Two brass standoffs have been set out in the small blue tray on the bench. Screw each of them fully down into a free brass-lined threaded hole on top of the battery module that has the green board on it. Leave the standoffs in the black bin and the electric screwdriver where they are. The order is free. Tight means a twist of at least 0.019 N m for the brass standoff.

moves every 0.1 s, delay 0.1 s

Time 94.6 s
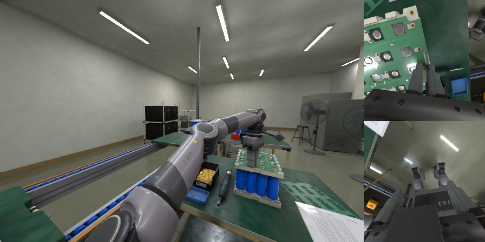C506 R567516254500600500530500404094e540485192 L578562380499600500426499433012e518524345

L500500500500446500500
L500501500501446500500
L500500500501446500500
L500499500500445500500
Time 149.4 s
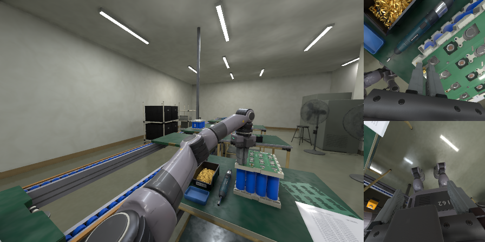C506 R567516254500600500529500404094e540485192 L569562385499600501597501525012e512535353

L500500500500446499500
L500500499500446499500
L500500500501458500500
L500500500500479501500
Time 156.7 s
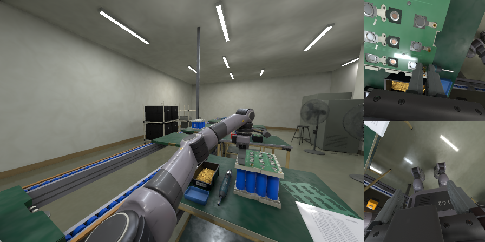C506 R567516254500600500529500404094e540485192 L569561385499600501461500408012e511534353

L500500500500446500500
L500500500500446500500
L500500500501446500500
L500500500501446500500
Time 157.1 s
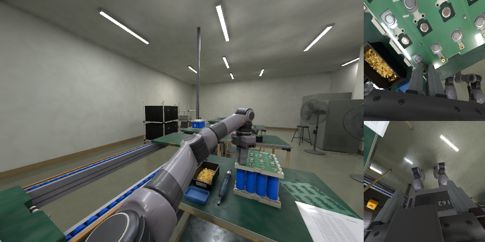C506 R567516254500600500529500404094e540485192 L569561385499600500530501404012e512535352

L500500500501446500500e498498500
L500500500501445500500
L500500500501445500500
L500501500501446500500
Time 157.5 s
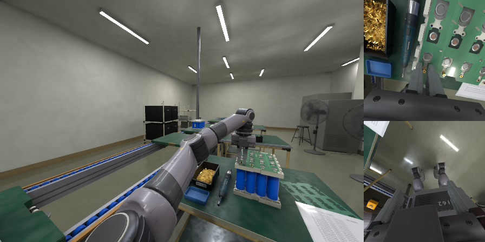C506 R567516254500600500530500404094e541485192 L569562385499600501589501455012e512534352

L500500500501446499500
L500500500501446499500
L500500500500446500500
L500500500500446500500
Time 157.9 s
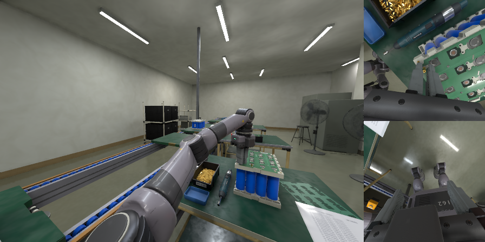C506 R567516254500600500529500404094e541485192 L569562385499600501590500543012e511535353

L500500500501446500500
L500500500501458500500
L500500500500479500500
hold
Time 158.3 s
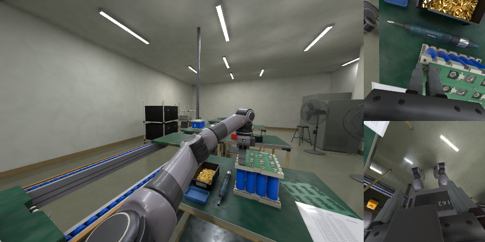C506 R567516254500600500529500404094e541485192 L569562385499600501538500593012e512535353

hold
hold
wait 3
L500501500
hold
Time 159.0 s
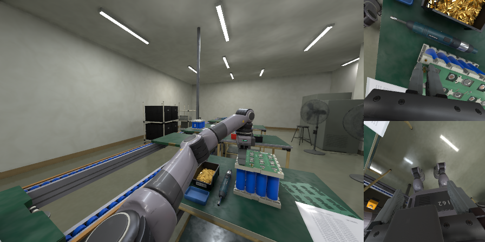C506 R567516254500600500529500404094e541485192 L569562385499600501533500594012e512535353

hold
hold
L500500500500500500488
hold
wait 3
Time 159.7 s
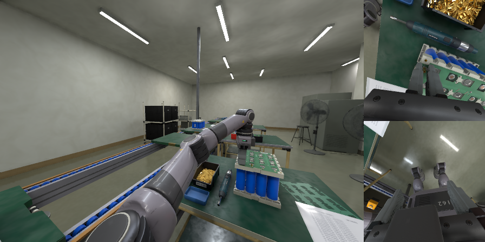C506 R567516254500600500529500404094e541485192 L569562385499600501533500594006e512535353

hold
L500500500500512500500
L500500500500533500500
L500500500499548500500
